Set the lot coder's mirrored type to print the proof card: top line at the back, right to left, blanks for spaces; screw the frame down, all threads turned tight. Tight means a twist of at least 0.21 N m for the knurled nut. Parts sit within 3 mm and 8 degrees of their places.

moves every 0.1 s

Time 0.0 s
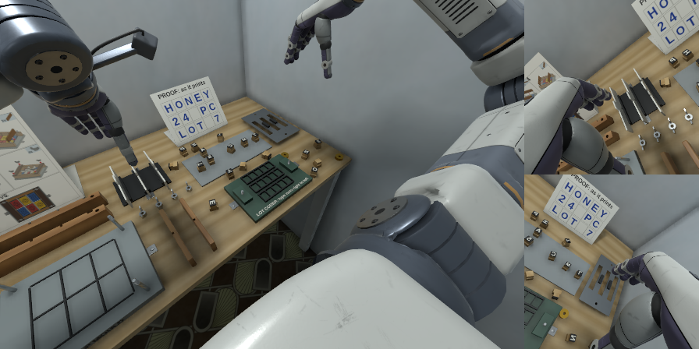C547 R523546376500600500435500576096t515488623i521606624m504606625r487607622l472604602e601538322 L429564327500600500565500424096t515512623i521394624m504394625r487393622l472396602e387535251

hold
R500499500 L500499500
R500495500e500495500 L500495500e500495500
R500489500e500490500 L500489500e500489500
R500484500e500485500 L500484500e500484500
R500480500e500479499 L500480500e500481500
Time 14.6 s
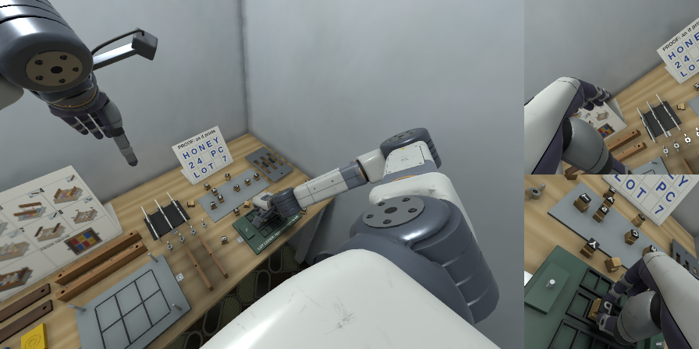C547 R496675354499600500438499578006t515530624i516558626m506545562r490543556l478542551e582581337 L429564327500600500565500424096t515512623i521394624m504394625r487393622l472396602e387535251

R500507500
R500506500
R500506500
R500506500
R500504500
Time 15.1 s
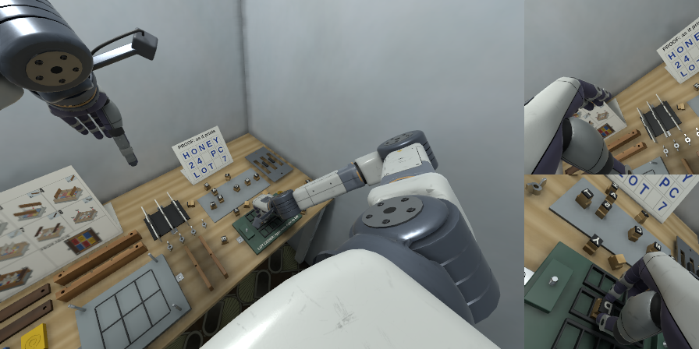C547 R496678354499600500438500578006t515530624i516558626m506545562r490543556l478542551e581583337 L429564327500600500565500424096t515512623i521394624m504394625r487393622l472396602e387535251

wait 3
Rt502510498i502490497
R500501500t500502499i500498499
R500499500t500499500i500502500
R500496500t500497500i499504500
R500490500t500494500i499508500m500500501r500499501l500500501
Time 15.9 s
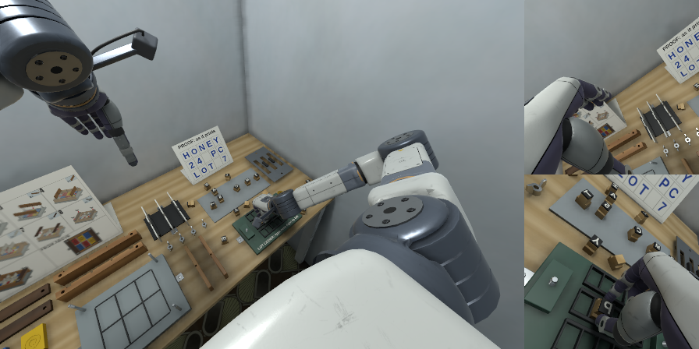C547 R496677353499600499438500578010t515528624i515561626m506545562r490543556l478542551e581582337 L429564327500600500565500424096t515512623i521394624m504394625r487393622l472396602e387535251

R500484500t500488500i499514499m500499505r500498504l501498503
R500485503501503499500t500493500i500510500m500499504l501498505
R501490507501508499500t500498500m500499507r500499507l500499503
R503496514501517499500m500500506r500499505l500500502
R504498522501524498500m500500506r500499504l500500502
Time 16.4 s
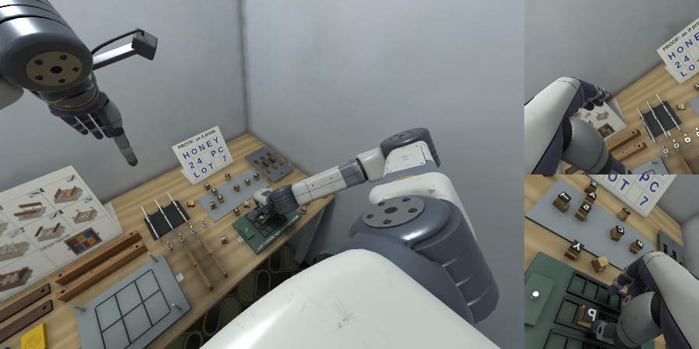C547 R497672358500600501452500587022t515521624i515572626m507544571r490540563l478540555e581581338 L429564327500600500565500424096t515512623i521394624m504394625r487393622l472396602e387535251

R505499528501531497500t500501500m500500504r500500502
R506499532501535497500r500500502l500500502
R506499533501537497500l500500502e476513508
R506499534501537496500
R505499534500537496500m500500501
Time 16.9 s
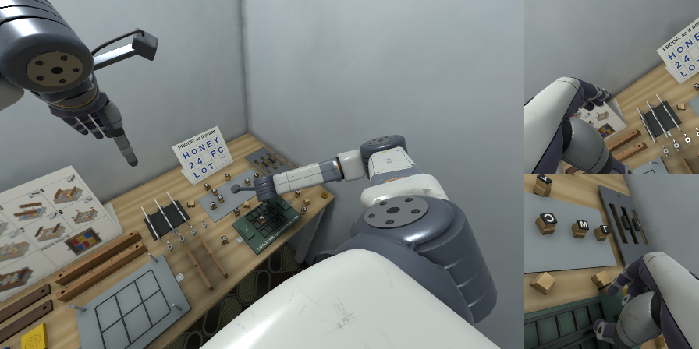C547 R500671374506600500511500599021t515522624i515572626m507544574r490540566l478540558e572587341 L429564327500600500565500424096t515512623i521394624m504394625r487393622l472396602e387535251

R505501534499537496500l501500501
R506506532499534497500
R505513527499529497500
R504516519500520498500l500499501
R502516512500513498500
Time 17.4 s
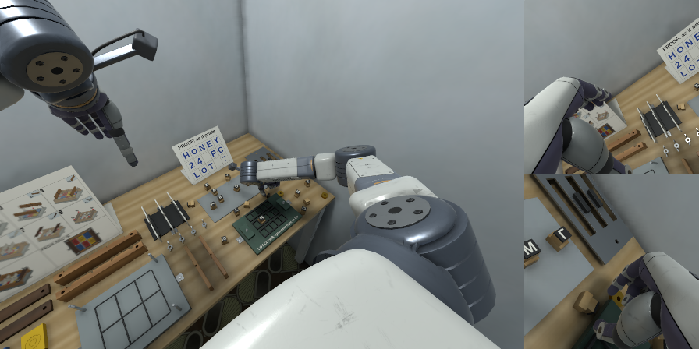C547 R503676387509599494557500582021t515522624i515572626m507544574r490540566l479539560e557595342 L429564327500600500565500424096t515512623i521394624m504394625r487393622l472396602e387535251

R502511506500506499500e489504501
R500506502
R500502500
hold
hold
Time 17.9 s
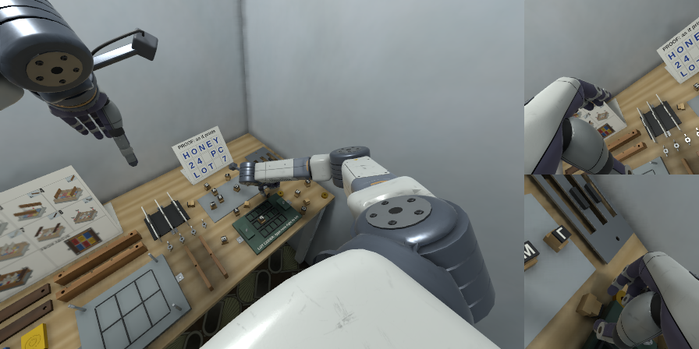C547 R503679388510599494559499580021t515522624i515572626m507544574r490540566l479539560e554596343 L429564327500600500565500424096t515512623i521394624m504394625r487393622l472396602e387535251

hold
R500508500500500499500t500505500i500493500
R501515500500499498500
R500516499t500505500i500493500
R500511500t500505500i500493500
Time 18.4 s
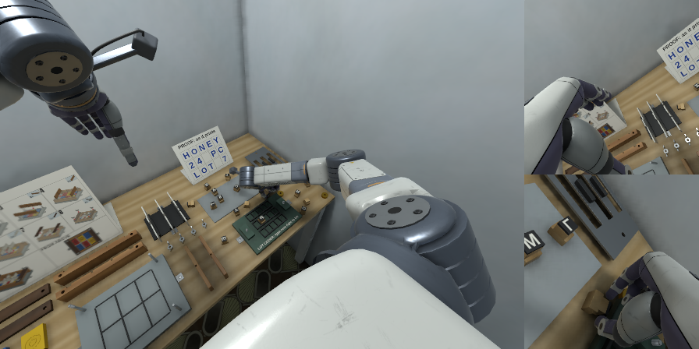C547 R503684387511599494559498581013t515527624i515565626m507544574r490540566l479539560e552599342 L429564327500600500565500424096t515512623i521394624m504394625r487393622l472396602e387535251

R500506500t500504500i500493500
R500503500t500504500i501493500
Rt500504500i501493500
R500499500t500502499i501495498
R500495500t500507498i501491497m500500498r500500499l500500498
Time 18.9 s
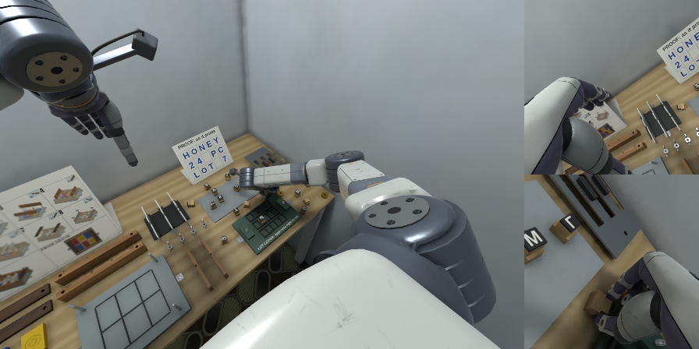C547 R503684387511599494558498581007t515529625i516559626m507544574r490540566l479539560e552599342 L429564327500600500565500424096t515512623i521394624m504394625r487393622l472396602e387535251

R499488500t501513496i502486495m500500497r500500497l501500497
R495475501500497500500t501516495i502486495
R488467501500491501500t502516496i503485495m500500497r500500497l501501497
R477473503500483501500m500500497r500500497
R467488503500476501500m500500497l501500498e494492506
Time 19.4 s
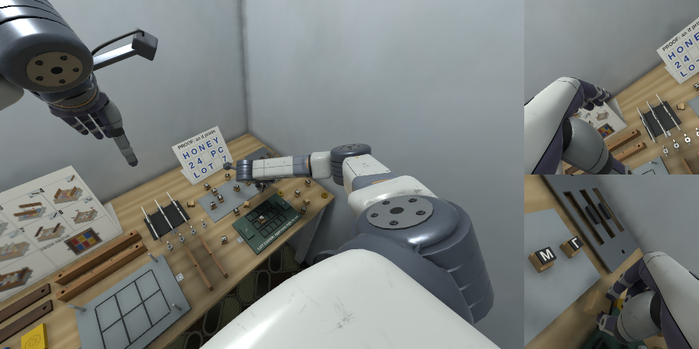C547 R496673388511599496545499590005t515531624i517558626m507544570r490540561l479540556e554595344 L429564327500600500565500424096t515512623i521394624m504394625r487393622l472396602e387535251

R462506504500472501500m500500497r500500497l500500498
R462517503500472501500
R471519502500478501500m500500497r500501497l500500498
R482513501500486501500
R492508500500493501500t503515495m500500497r500501498l500501498
